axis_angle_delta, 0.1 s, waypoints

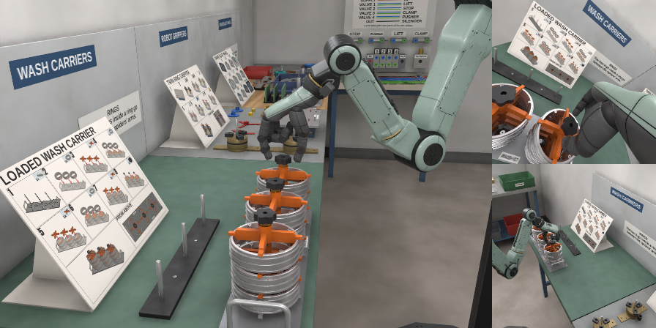R 529 187 197, 0 0 -100, 98 -19 0, 31, tips 18 21 149, 19 91 150, 8 52 88, -14 48 78. Base. Camera 450 1183 543, 16 -92 -35, -99 -16 -2

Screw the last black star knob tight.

position: 0.0 0.0 5.4; rotation: 0.33 -0.94 0.00 9.7; gripper: 3.3; thumb: 0.1 -0.2 0.0; index: 0.0 0.1 0.0; middle: 0.0 0.0 0.0; ring: 0.0 0.0 0.2
base: 0.0 0.0 0.1
